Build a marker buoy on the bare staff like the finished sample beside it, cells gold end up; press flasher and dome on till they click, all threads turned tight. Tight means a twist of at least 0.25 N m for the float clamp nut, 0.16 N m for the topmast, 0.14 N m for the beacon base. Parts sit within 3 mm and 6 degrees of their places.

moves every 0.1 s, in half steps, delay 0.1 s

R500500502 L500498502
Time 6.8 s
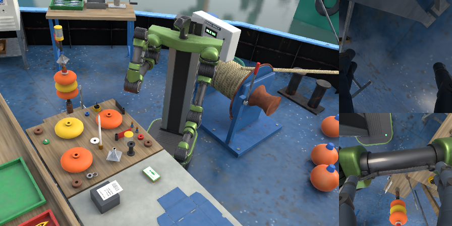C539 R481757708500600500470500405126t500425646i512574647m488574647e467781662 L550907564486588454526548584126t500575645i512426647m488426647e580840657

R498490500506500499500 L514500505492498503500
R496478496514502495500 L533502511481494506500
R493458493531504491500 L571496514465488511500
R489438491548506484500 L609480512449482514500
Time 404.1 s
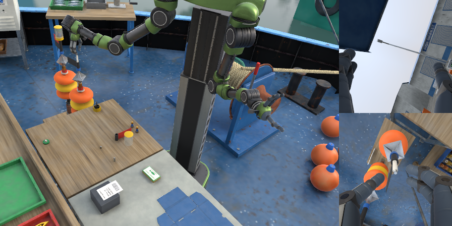C539 R366752710497600498474497403036t500473645i512526647m488525647e443716669 L640689494524441423517581444126t500575645i512426647m488426647e600743622

R591500430500462498500
R610518411500460500500
R621532398502462500500
R620546388502466500500
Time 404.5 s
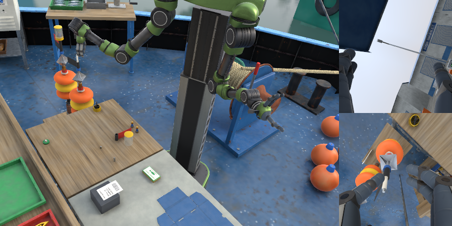C539 R378753700498600498491497400036t500473645i512526647m488525647e453726664 L640689494524442423517581444126t500575645i512426647m488426647e600743622

R615556382500470502500
R605568379500474502500
R595576376500476502500
R587582373500480502500
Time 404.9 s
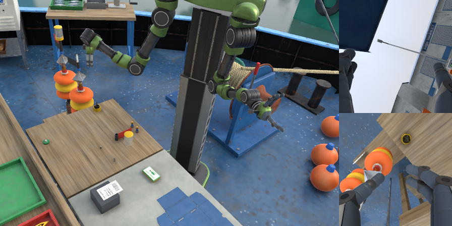C539 R397763680497600498509498400036t500473645i512526647m488525647e479741652 L640689494524442423517581444126t500575645i512426647m488426647e600743622

R580586370500484502500
R576590370498486504500
R572592370498488504500
R570592370498490504500
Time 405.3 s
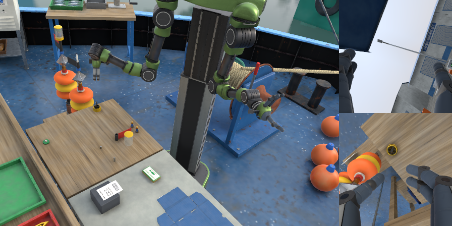C539 R409777660495600498517499402036t500473645i512526647m488525647e497745647 L640689494524442422517581444126t500575645i512426647m488426647e600743622

R568592369498490504500
R570590370
R572590368498492502500
R574586368500494502500
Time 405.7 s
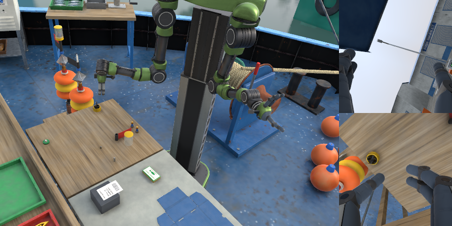C539 R418789642494600498521499402036t500473645i512526647m488525647e507746647 L640689494524442422517581444126t500575645i512426647m488426647e600743622

R578584366
R580578366
R582574367
R584570369
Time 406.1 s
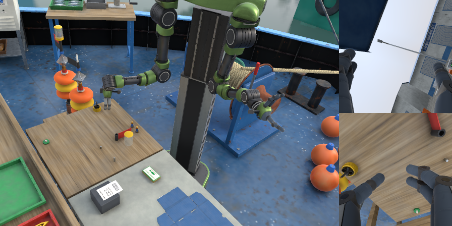C539 R430802622493600498524500403036t500473645i512526647m488525647e512746650 L640689494524442422517581444126t500575645i512426647m488426647e600743622

R583568373498502498500
R576564384500504496500
R565562401501508492500
R549558424501510488500
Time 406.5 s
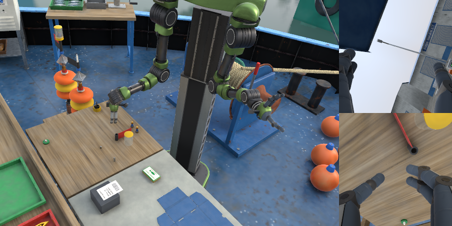C539 R442812603493600499523500403036t500473645i512526647m488525647e510746649 L641689494524442422517581444126t500575645i512426647m488426647e600743622

R535552445501512486500
R521536468
hold
hold
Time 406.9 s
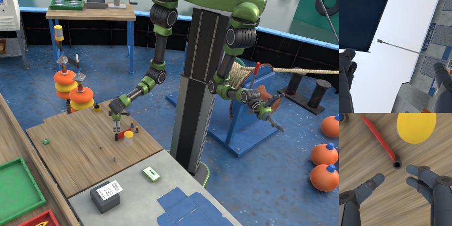C539 R448820595499600500517501402036t500473645i512526647m488525647e505745643 L640689494524442422517581444126t500575645i512426647m488426647e600743622

hold
hold
hold
hold
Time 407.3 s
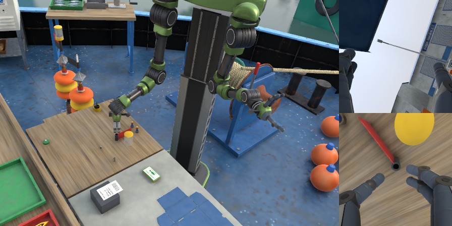C539 R448821594500600500517500401036t500473645i512526647m488525647e504745642 L641689494524442423517581444126t500575645i512426647m488426647e600743622

hold
R500500502
R498502502
hold
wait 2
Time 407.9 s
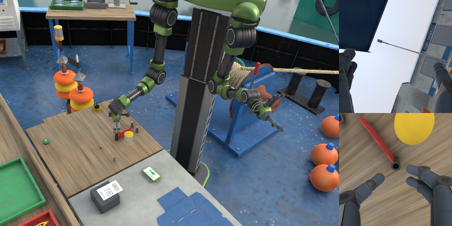C539 R448821594500600500517500401036t500473645i512526647m488525647e504745642 L640689494524442422517581444126t500575645i512426647m488426647e600743622

R500512502500502500500
R500526502
R500538504
R500544504
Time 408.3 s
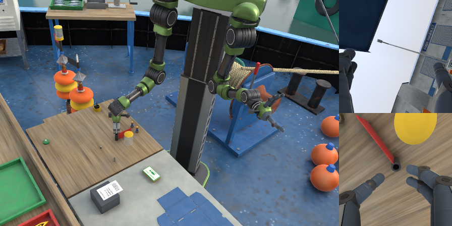C539 R448823594500600500516500401036t500473645i512526647m488525647e503745642 L640689494524442422517581444126t500575645i512426647m488426647e600743622

R500544504
R502542502
R502536502
R502530502
